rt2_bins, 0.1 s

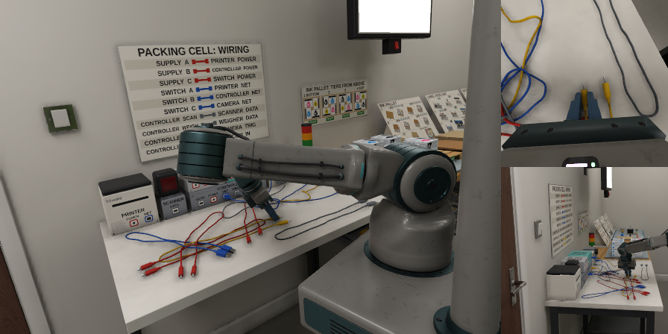R 491 -64 15, -20 -42 -88, -90 44 0, 11. Base. Camera -139 569 415, 73 -64 -25, -68 -73 -10

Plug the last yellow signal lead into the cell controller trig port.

0 128 128 131 128 128 128 255 128 128 128
